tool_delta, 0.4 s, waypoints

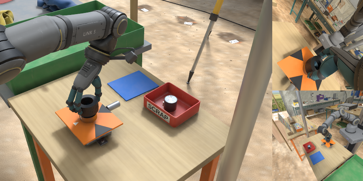R -120 525 615, 0 100 0, -68 0 -74, 51, tips 12 8 105, 18 71 105, 3 71 105. Base. Camera 616, 0 61 79, 100 -1 0

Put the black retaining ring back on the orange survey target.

R500501507500500500483t503537490i500476496m501487497 B500500500
